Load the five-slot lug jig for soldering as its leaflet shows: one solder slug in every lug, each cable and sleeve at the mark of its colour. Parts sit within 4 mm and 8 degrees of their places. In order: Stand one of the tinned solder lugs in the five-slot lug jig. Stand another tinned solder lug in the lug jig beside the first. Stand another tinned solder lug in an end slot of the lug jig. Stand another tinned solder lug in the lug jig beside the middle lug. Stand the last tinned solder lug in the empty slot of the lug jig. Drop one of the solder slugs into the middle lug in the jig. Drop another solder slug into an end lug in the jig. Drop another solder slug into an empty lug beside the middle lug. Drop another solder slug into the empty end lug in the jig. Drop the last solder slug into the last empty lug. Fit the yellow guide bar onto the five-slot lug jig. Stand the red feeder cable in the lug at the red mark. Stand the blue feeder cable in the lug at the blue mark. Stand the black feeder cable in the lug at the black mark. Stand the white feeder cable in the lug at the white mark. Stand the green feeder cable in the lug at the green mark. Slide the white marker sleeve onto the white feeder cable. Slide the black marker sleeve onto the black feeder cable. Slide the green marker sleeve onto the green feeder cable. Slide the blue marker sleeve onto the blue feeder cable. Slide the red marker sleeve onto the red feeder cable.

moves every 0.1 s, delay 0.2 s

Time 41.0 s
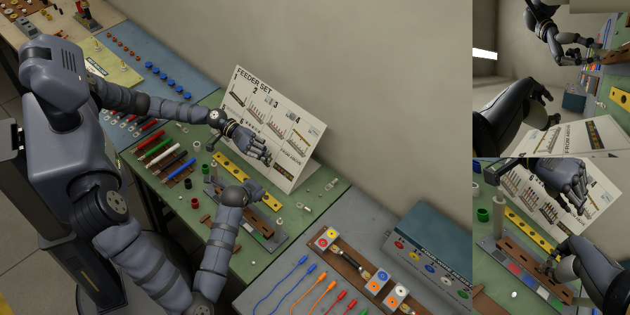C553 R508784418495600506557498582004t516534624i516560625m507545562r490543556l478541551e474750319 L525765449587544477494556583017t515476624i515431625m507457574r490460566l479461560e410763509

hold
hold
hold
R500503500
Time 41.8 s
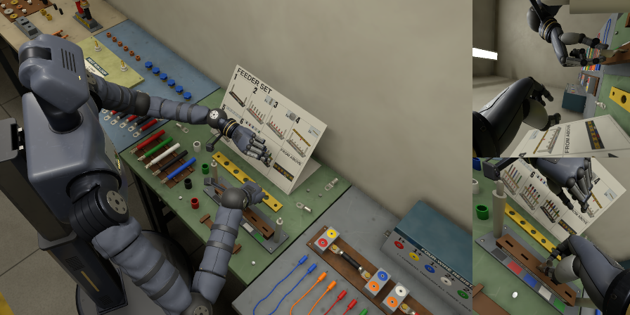C553 R508788418495600506557498582004t516534624i516560625m507545562r490543556l478541551e473751319 L525765449587544477494556583017t515476624i515431625m507457574r490460566l479461560e410763509

R500505500
R500503500
hold
hold
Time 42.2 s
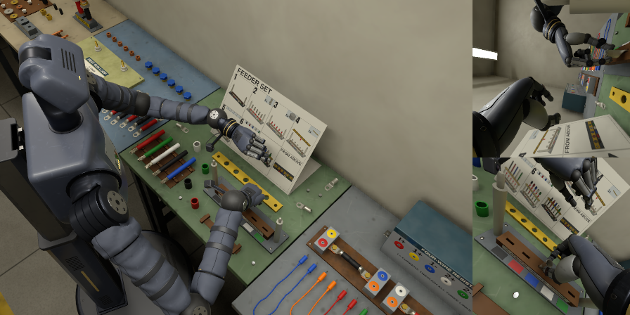C553 R508789418495600506557497582004t516534624i516560625m507545562r490543556l478541551e472752319 L525765449587544477494556583017t515476624i515431625m507457574r490460566l479461560e410763509

Rt500507498i501493498 Li501499500
Rt500502499i500498499 Lt500496500i501503500r500500499l500499499
Rt500499500i500501500 Lt500499500i500501500r500499500l500499500
Rt500498500i500502500 Lt500497500i500503500
Rt500497500i500503500 Lt500501500i499500500
Rt500496500i500504500 Lt500497500i500503500l501500500
Rt500495500i500504500m500499505r500500503l500499504 Lt500501500i500499500r500501500
Rm500499506r500499503l500499503
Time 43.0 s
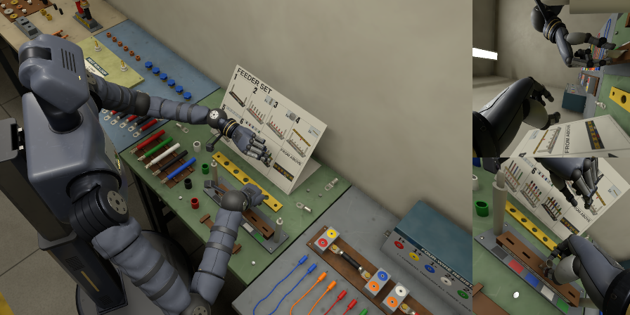C553 R508790418495600506557498582010t516530624i516565625m507545562r490543556l478541551e472752319 L525765449587544477494556583013t515473624i515433625m507457574r490459566l479460560e410763509

Ri499502500m500500507r500498507l501498506
Rm500500503r500499503l501500503
R500498500m500500502r500500502l500500503 L499500500500500501500
R500491500m500500502r500500502l500500502 L493500503500498504500
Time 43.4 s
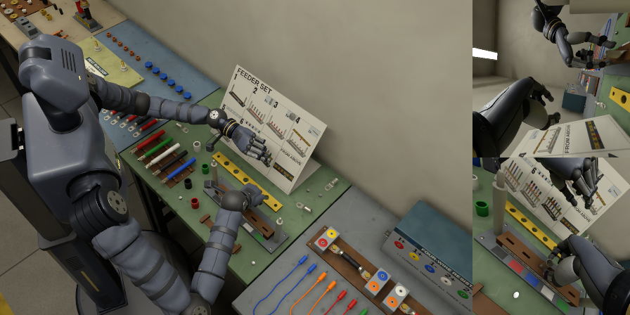C553 R508790418495600506557498582014t515527624i515568625m507544569r490541562l478540556e472752319 L525765449587544477494556583015t515474624i515431625m507457574r490460566l479460560e410763509

R500484500r500501503 L485499506501496508500
R499478500m500500502r500500502 L478497510502496511500
R499475501m499500502r500500502l501500501 L475497512501496512500e490473533
R500473500m499500502 L473497514501495514500e482492516
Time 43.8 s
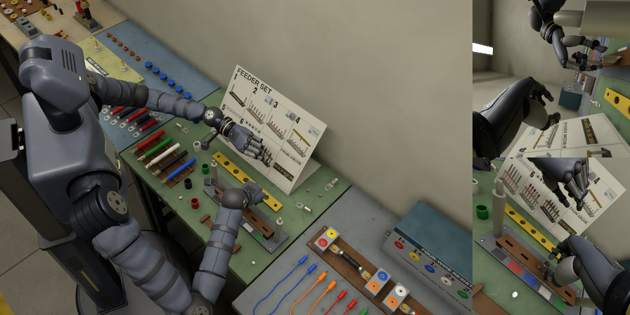C553 R508784418495600506557497582014t515527624i515568625m507544571r490541564l478540558e474750319 L519765451582553481485553583016t515474624i515431625m507457574r490460566l479460560e408754520

R500468499m500500502 L469497520502493520500e477500509
R500464499m500500502r500499501 L465496528503491526500
R500469500 L465497532504489529500
R500479501 L468498534504488529500
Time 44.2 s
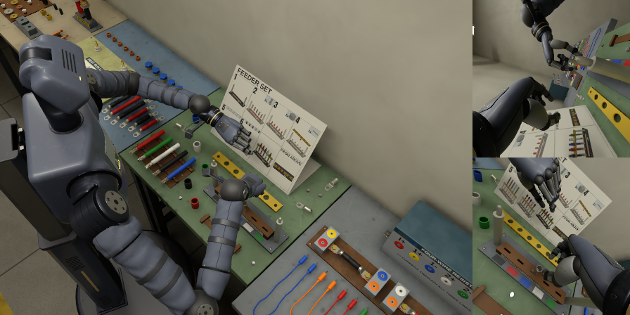C553 R508770418495600507557497582014t515527624i515568625m506544573r490541565l479540559e479746320 L505764460566575490463543582016t515474624i515431625m507457574r490460566l479460560e400751527

R500490501 L471498536504487528500
L472498538504485527500
L473499540504481524500
L475501542505478521500
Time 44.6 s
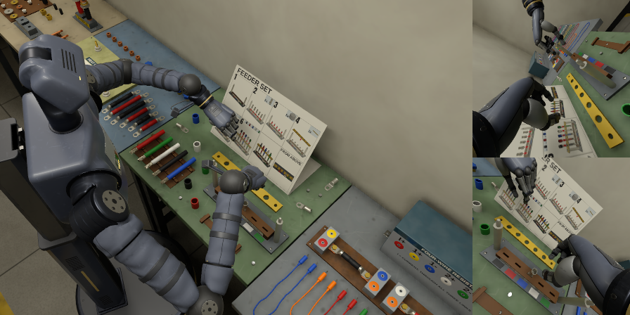C553 R508765418495600506557498582014t515527624i515568625m506544574r490540566l479540559e481744321 L491765477531595505435517574016t515474624i515431625m507457574r490460566l479460560e397742534

L477501545506475516500
L480502546507473511500
L483503545508471506500
L485504544509471502500
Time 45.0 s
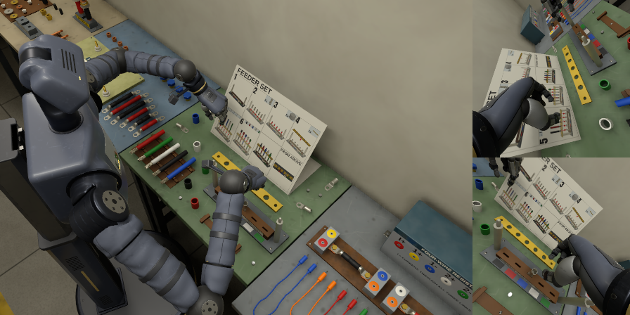C553 R508765418495600506557498582014t515527624i515568625m506544574r490540566l479540559e481744321 L479765496503598519411494545016t515474624i515431625m507457574r490460566l479460560e391734539

L487505544510471500500
L490506543511472498500
L493508544511472497500
L495510545511473496500
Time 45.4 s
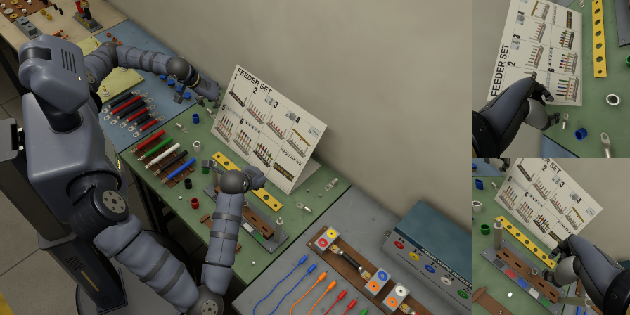C553 R508765418495600506557498582014t515527624i515568625m506544574r490540566l479540559e481744321 L473767518490594532400491497016t515474624i515431625m507457574r490460566l479460560e384732541

L498514546510474496500
L501522543509476497500
L504535529507482499500
L505544514505489500500
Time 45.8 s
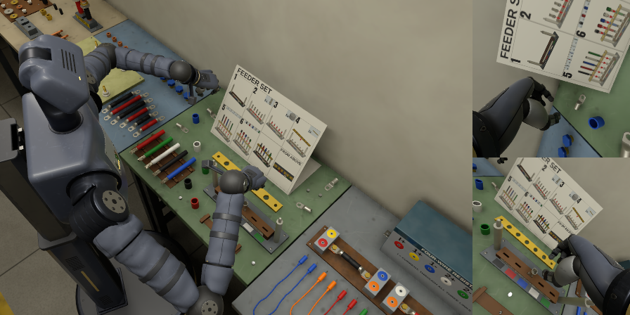C553 R508765418495600506557498582014t515527624i515568625m506544574r490540566l479540559e481744321 L472773536482590539407498463016t515474624i515431625m507457574r490460566l479460560e383734539

L505543503
R500500499 L503536497501499500500
L502527496e502508495
L502519497
